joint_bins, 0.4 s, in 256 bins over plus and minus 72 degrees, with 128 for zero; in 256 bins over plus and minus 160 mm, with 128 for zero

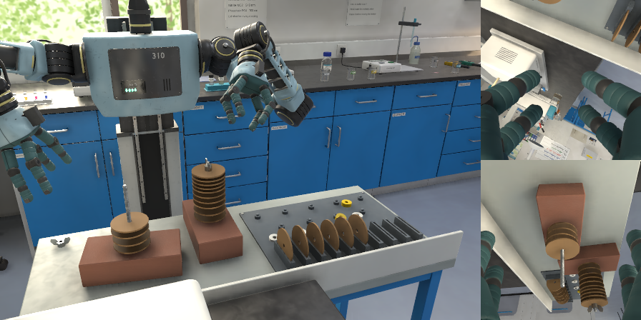R joints 119 56 -116 91 -57 73 38, 522 -231 224, 7 37 -93, -99 17 0, 112, tips 19 -66 131, 19 66 131, -19 66 131, -19 -66 131. L joints 41 43 -18 132 53 -95 -27, 500 173 291, 69 -28 -67, -4 90 -43, 35, tips 18 26 131, 19 -26 132, -19 -26 131, -19 25 131. Torso joints 679. Base. Camera 1255 -88 534, -87 28 -39, 31 95 0

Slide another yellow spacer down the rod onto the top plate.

128 128 128 128 128 128 128 255 128 128 128 128 128 128 128 128 128 128 128 128 92 148 153 117 138 148 85 80 128 128 128 128 128 128 128 128 128 128 128 128 128 128 128 128
